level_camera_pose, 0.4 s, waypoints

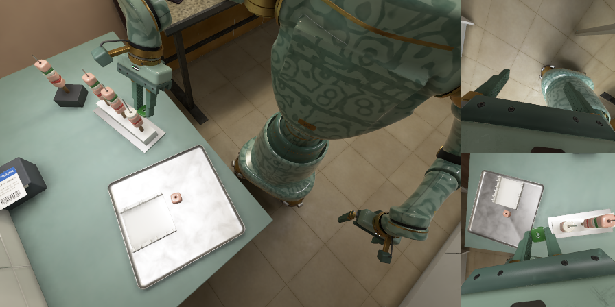R -190 445 317, -24 90 -37, -83 1 55, 27. L 458 739 63, 0 100 0, -84 0 54, 110. Base. Camera 1413, 4 91 41, 100 -5 0
R453611329476590463417501555027 L615685266500600500416500554110 B500500500

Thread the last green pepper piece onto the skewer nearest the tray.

R450609336473590465421500561023
